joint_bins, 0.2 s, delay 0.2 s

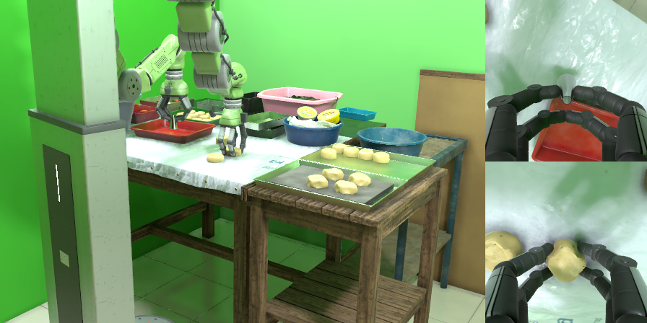R joints -37 41 -4 50 147 104 165, 512 129 14, 0 0 -100, 94 33 0, 31, tips 18 -24 146, 18 23 146, -18 24 146, -18 -24 146. L joints 21 -11 37 87 120 148 45, 426 331 96, 0 0 -100, -58 82 0, 13, tips 18 15 131, 18 -14 131, -18 -6 131, -18 5 131. Torso joints 739. Base. Camera -756 -1250 530, 66 69 -28, 72 -69 1

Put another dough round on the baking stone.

128 124 133 136 122 140 122 56 128 128 128 128 128 128 128 128 128 128 128 128 128 128 128 128 128 128 128 0 128 128 128 128 128 128 128 128 128 128 128 128 128 128 128 128
